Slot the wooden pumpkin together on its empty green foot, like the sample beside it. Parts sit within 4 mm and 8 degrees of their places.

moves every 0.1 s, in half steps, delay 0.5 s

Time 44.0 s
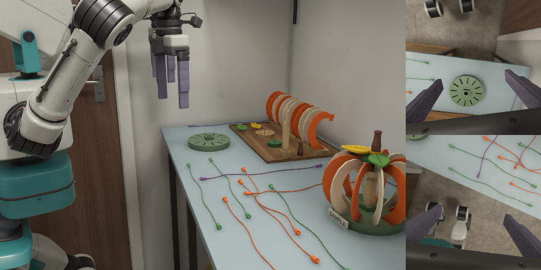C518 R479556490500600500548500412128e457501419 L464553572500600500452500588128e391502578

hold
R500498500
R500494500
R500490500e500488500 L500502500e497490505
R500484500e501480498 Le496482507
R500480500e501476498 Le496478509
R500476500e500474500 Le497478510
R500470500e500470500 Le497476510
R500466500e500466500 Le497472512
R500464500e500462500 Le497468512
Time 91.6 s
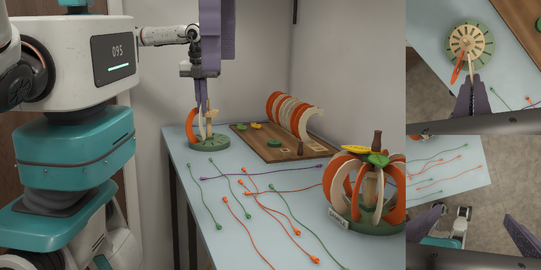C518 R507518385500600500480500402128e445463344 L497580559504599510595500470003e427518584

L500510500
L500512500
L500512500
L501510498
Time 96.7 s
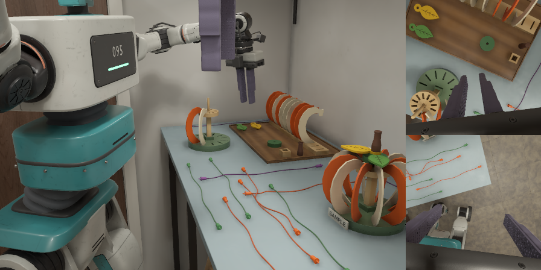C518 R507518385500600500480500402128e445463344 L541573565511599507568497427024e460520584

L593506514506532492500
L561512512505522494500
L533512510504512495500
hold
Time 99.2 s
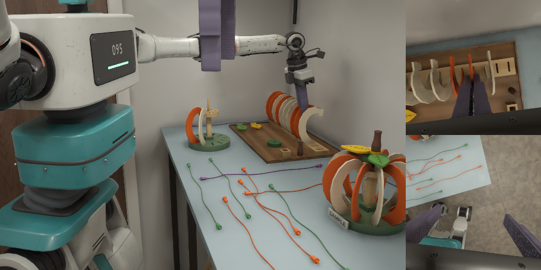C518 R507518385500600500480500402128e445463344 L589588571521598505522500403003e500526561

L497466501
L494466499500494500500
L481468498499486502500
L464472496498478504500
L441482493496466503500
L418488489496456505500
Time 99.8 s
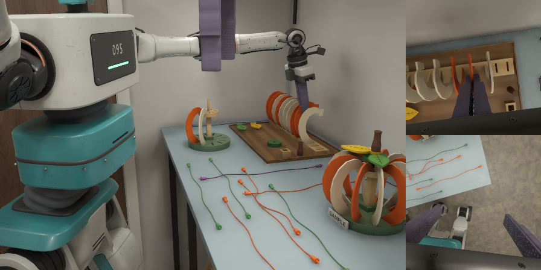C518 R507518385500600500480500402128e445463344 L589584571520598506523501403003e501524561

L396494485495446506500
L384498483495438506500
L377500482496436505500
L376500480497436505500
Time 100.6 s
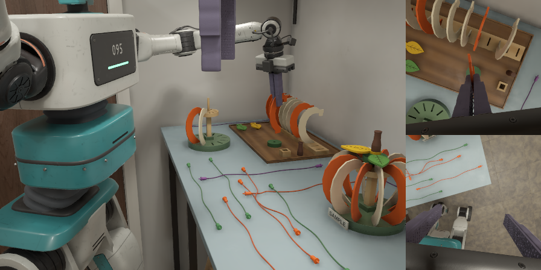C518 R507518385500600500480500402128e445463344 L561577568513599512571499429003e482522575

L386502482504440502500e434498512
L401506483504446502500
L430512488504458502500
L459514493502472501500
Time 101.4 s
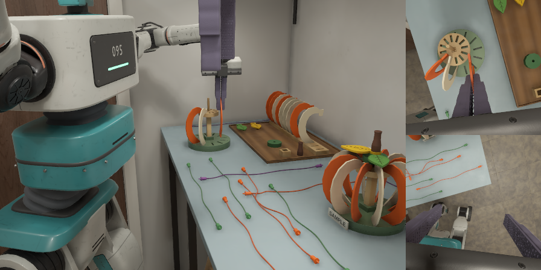C518 R507518385500600500480500402128e445463344 L511578561498598520599500512003e449519585

L500502500
L497506501499500497500
L495510502
L494510504501500498500
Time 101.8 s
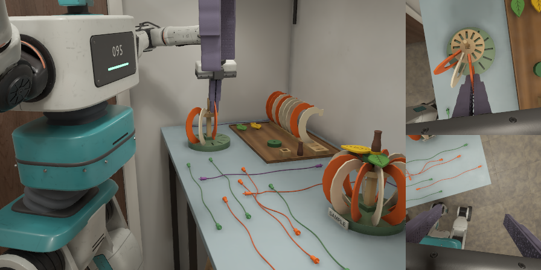C518 R507518385500600500480500402128e445463344 L507580560495598521598501522003e447518585

L494508504
L496508503
L500510500
L500512500
L500512500
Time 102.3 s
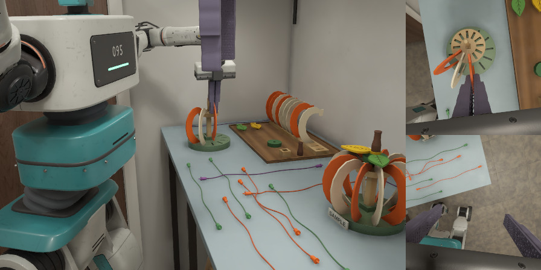C518 R507518385500600500480500402128e445463344 L507581560496598520598500522003e445518586

L500512500
L500512500
L500512500
L500516500
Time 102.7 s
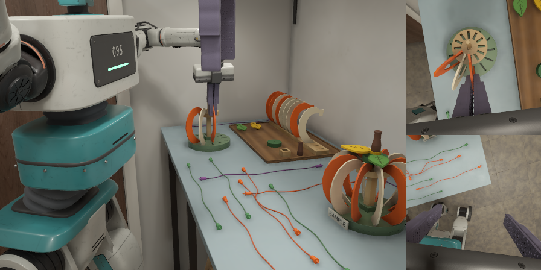C518 R507518385500600500480500402128e445463344 L506583561496598521598499522003e444518586

L502502501
hold
hold
hold
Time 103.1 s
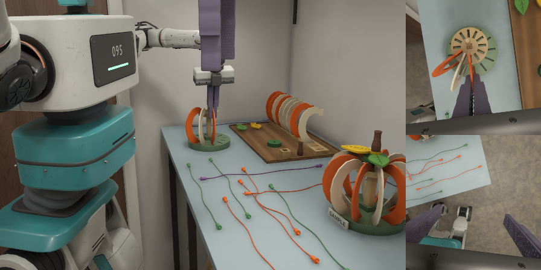C518 R507518384500600500480500402128e445463344 L506585561496598521598499522003e444517586

hold
hold
hold
L500498500
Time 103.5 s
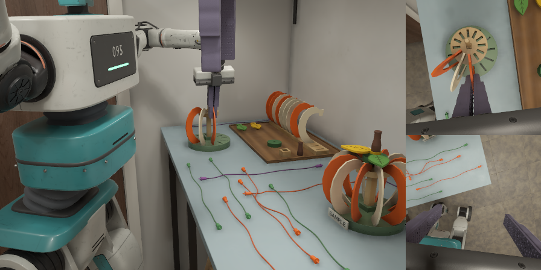C518 R507518385500600500480500402128e445463344 L506585561496598521598499522003e444518586

L500494500
L499494502
L498498504498500499500
L498504504
L499508502498500499500
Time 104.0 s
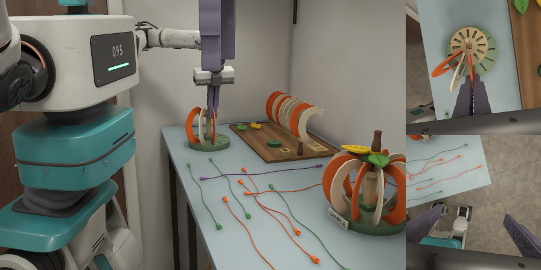C518 R507518385500600500480500402128e445463344 L506585561496598521598499522003e444517586

L500512500
L500512500
L500512500
L500512500
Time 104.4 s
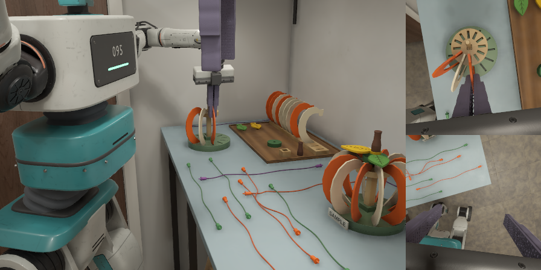C518 R507518385500600500480500402128e445463344 L506584561497598520598499522003e443517586

hold
hold
hold
L500500500500500500517
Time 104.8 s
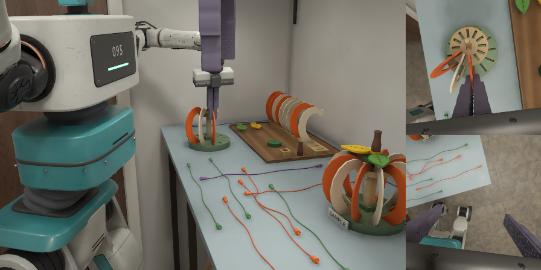C518 R507518385500600500480500402128e445463344 L506586562497598520598499522003e443517585

hold
hold
hold
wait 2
L501492498
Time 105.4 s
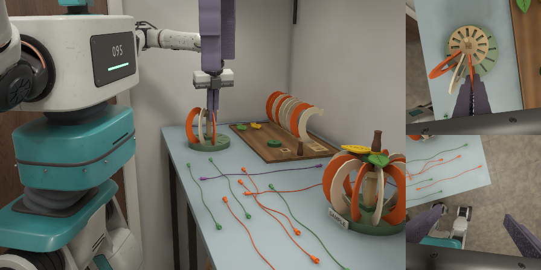C518 R507518385500600500480500402128e445463344 L506588562497598520598499522003e443517585

L501472494
L501454489
L501448489500502500500
L509454491500506500500
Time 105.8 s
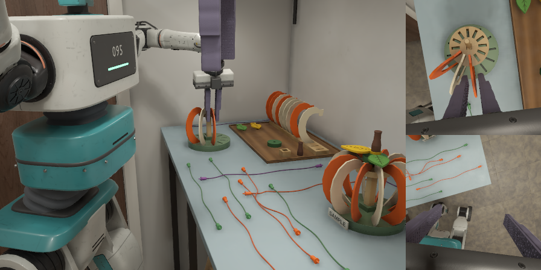C518 R507518385500600500480500402128e445463344 L506588562497598520598499522020e443517585

L521466494497514501500
L543478499496526503500
L574488503496540505500
L600496504493552505504
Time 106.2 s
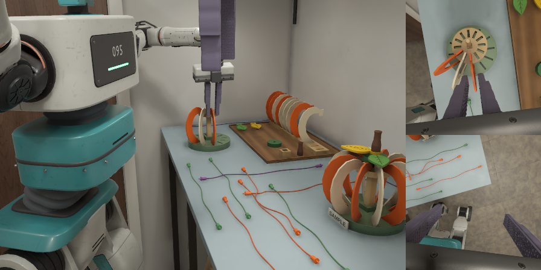C518 R507518385500600500480500402128e445463344 L506579560497598520598499521020e444517585

L614498504494560504500
L619498507495562502500
L621500508495562502500
L623500509496564500500e586508469
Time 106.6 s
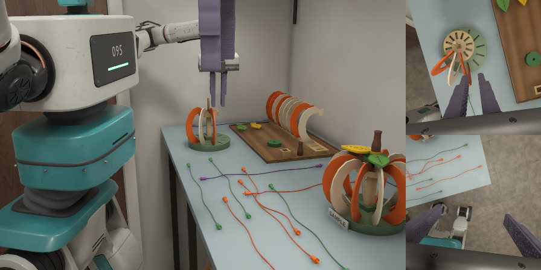C518 R507518385500600500480500402128e445463344 L516574559499598518600501502020e452518585

L624500507496564498500e585502463
L622498506497564496500e585500454
L621500508500564496500e586498446
L618500509500560496500
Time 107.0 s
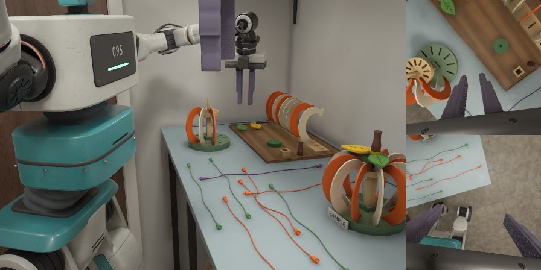C518 R507518385500600500480500402128e445463344 L541573560501599512590504458024e472521580

L607500510500554496500
L590502506500548496500
L566508506501538494500
L544512506503528495500
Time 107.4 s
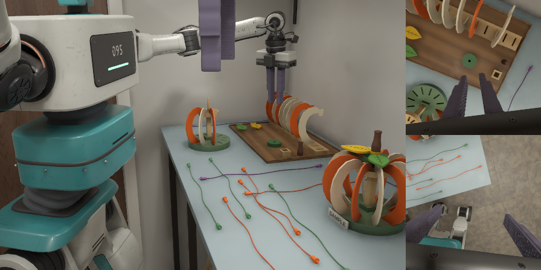C518 R507518385500600500480500402128e445463344 L564573561505600507565502424024e486522573

L522510506
hold
L501500503501500498500
hold
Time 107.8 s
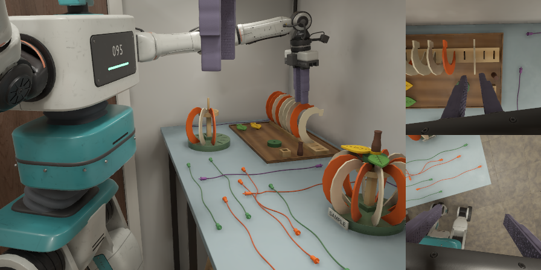C518 R507518385500600500480500402128e445463344 L585574562508600502531499405024e504520557

L502504501
L504518500
L508532502
L508542502
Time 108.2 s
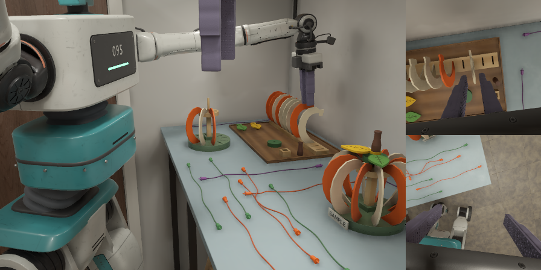C518 R507518385500600500480500402128e445463344 L589575562510599502523500403024e508519552

L506546501
L504542502
L504534502
L502518501
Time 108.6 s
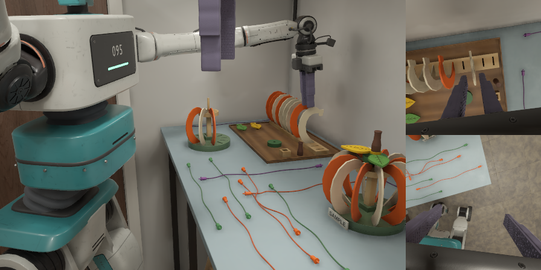C518 R507518385500600500480500402128e445463344 L589578562511599502523500403024e508520551

L502506501
hold
L500500500500500500476
hold
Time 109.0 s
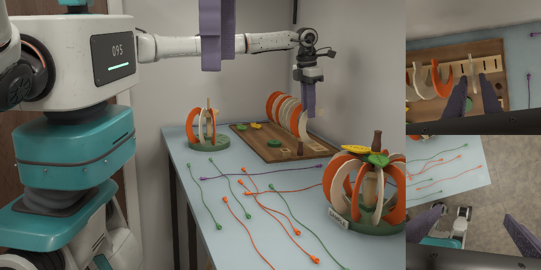C518 R507518385500600500480500402128e445463344 L590587563511599502523500403024e509523550

hold
hold
hold
L500500500
hold
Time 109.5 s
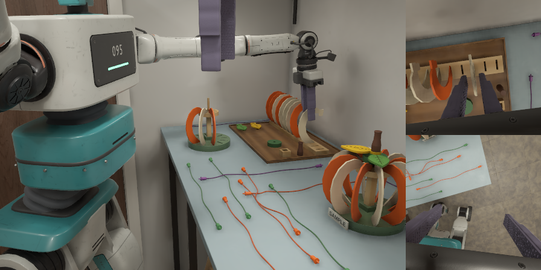C518 R507518385500600500480500402128e445463344 L591589563511599502523500403024e509524549

hold
L500486500
L500472500
L497464501
L495464502
L483468507502502501500
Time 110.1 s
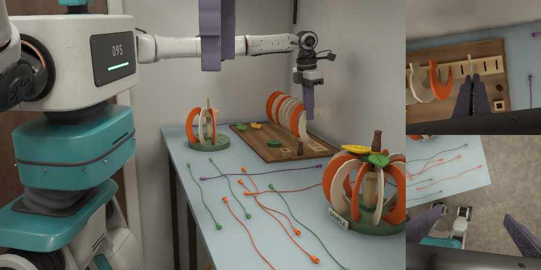C518 R507518385500600500480500402128e445463344 L591589563511599502523500403003e509524549

L467474513
L443482521502502501500
L422490529502504501500
L405492536502504501500
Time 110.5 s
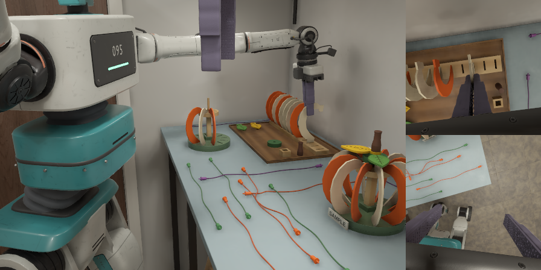C518 R507518385500600500480500402128e445463344 L590583563511599502523500403003e509522550

L391494540503506504500
L386494542503506504500
L384494541504504502500
L383496543504504502500
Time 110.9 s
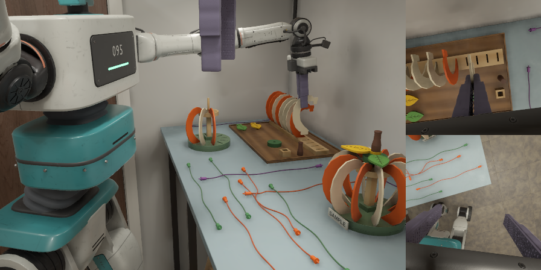C518 R507518385500600500480500402128e445463344 L584578566511599504521502402003e502522559

L386496542503506504500
L386496542503506504500
L386496542505504504500e390488515
L385496540504504502500e388494506
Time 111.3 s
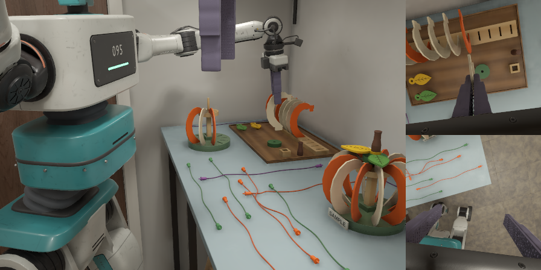C518 R507518385500600500480500402128e445463344 L558576576511599507517505402003e474521579

L384496532504502502500e386490496
L381500516499498502500e384490486
L382502496496494503500
L387506472493490501500
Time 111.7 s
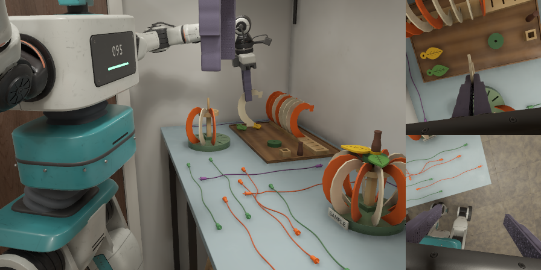C518 R507518385499600500480500402128e445463344 L533575585510599511513509401003e449518585

L398508450489486499500
L423510434487488498500e417514464
L450514429487494498500
L473520445491498500500
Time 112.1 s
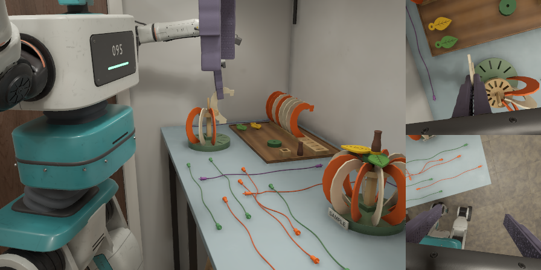C518 R507518385500600500480500402128e445463344 L507575591510599512513511401003e423516583

L492522467494500499500
L498514486
hold
hold
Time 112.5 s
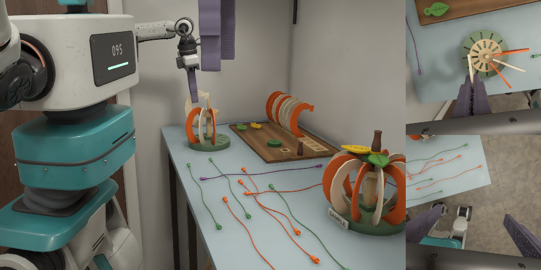C518 R507518385500600500480500402128e445463344 L488577579511599506521504402003e405518575

hold
L502502501
L503506504
L504508506499500502500
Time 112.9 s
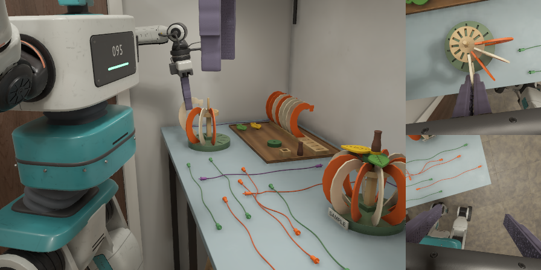C518 R507518385500600500480500402128e445463344 L485580573511599503521500402003e403518574

L504510506
L503510504
L502510501
L500510500
L498512499
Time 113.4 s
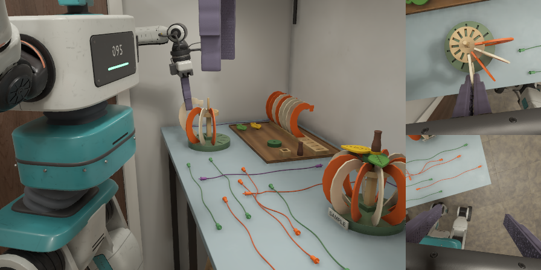C518 R507518385500600500480500402128e445463344 L485581573511599502521500402003e403518574

L500512500
L500510500
L500510500
L500512500
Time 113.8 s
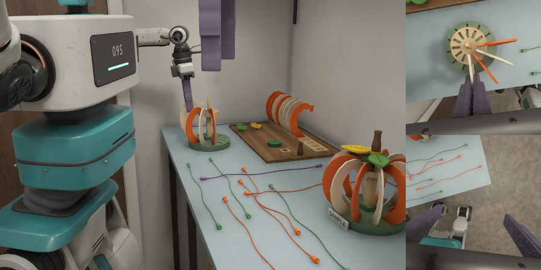C518 R507518385500600500480500402128e445463344 L486583574510599502521500402003e404518575

L500512500
L500510500
hold
hold
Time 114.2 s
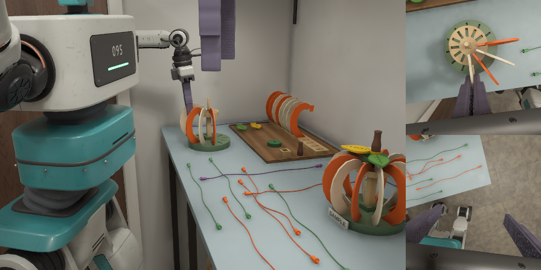C518 R507518385500600500480500402128e445463344 L486586574510599502521500402003e404518575

L500500500500500500517
hold
hold
hold
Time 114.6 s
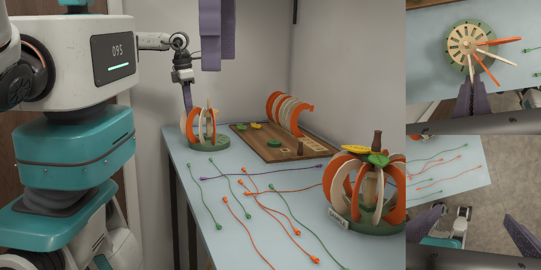C518 R507518385500600500480500402128e445463344 L486588574510599502521500402003e404518575

hold
L498484499e498508499
L496462500
L496448500
L496446498
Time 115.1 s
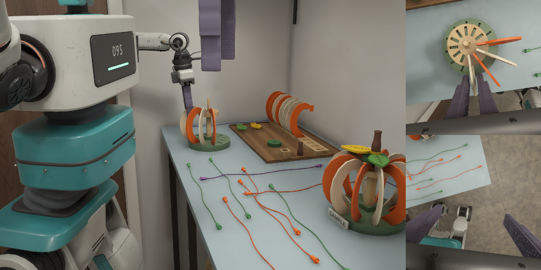C518 R507518385500600500480500402128e445463344 L486588574510599502521500402020e404518575

L511448501500500500500
L531454504
L563460508501500498500e568494533
L595464511504500497504e597498543
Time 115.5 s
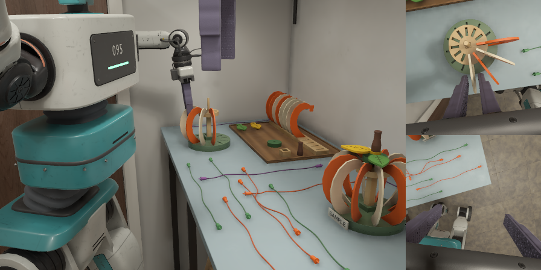C518 R507518385500600500480500402128e445463344 L486584574511599502521500402020e403519574

L615476510e613496542
L621490508502500496500e618496531
L621502508e615504520
L622508506501498494500e608508511
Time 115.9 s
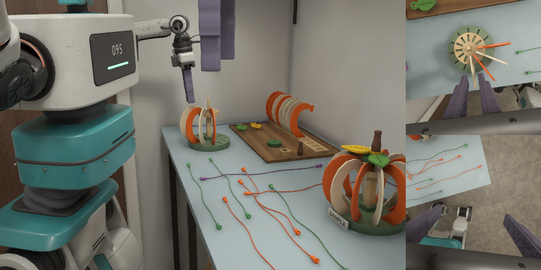C518 R507518385500600500480500402128e445463344 L488573574511599502522500402020e407516576

L624510507e608512502
L624510507503500495500e610516494
L624510507503500495500
L624508507504500493500
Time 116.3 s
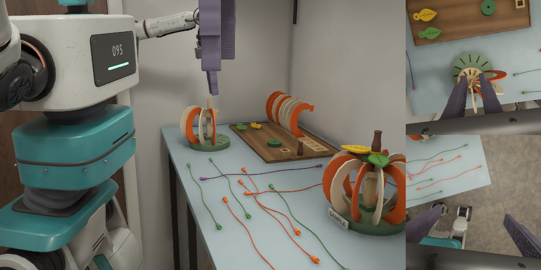C518 R507518385500600500480500402128e445463344 L511567576512599503522501402024e430516584

L623510509
L623512509503500495500
L619510507502500492500
L612510508e596498440
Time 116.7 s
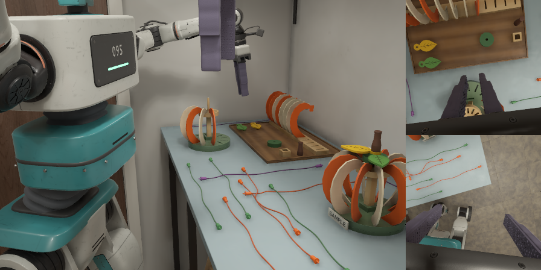C518 R507518385500600500480500402128e445463344 L541569577515599503522500402024e462519583

L587512509e575492443
L557516510504500495500
L529514510
hold
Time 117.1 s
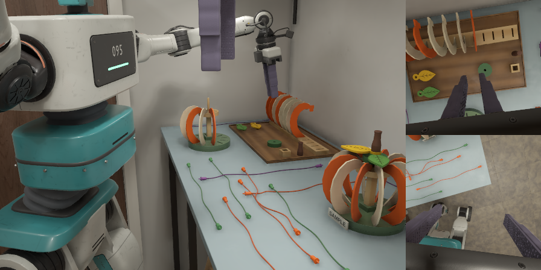C518 R507518385500600500480500402128e445463344 L565571578517599503522500402024e480522576

hold
hold
hold
hold
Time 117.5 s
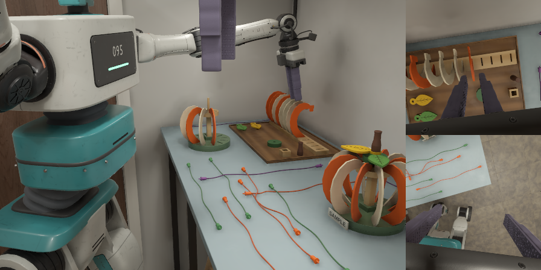C518 R507518385500600500480500402128e445463344 L583575578519598503522499402024e497522564

L504518502
L508534502
L510544503
L510546503
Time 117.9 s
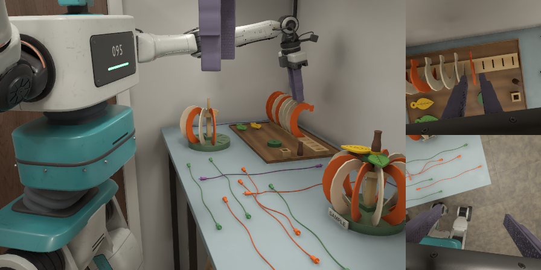C518 R507518385500600500480500402128e445463344 L584575579520598505522500402024e498522564

L508542502
L506534501
L504518502
hold
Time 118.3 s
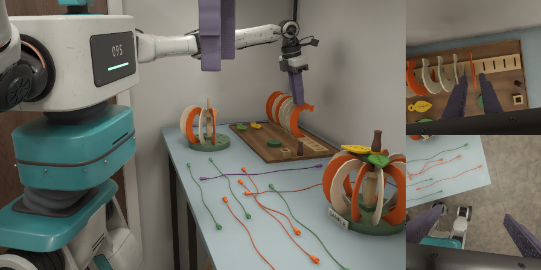C518 R507518385500600500480500402128e445463344 L586581579520598505522500402024e499524563

hold
L500500500500500500476
hold
hold
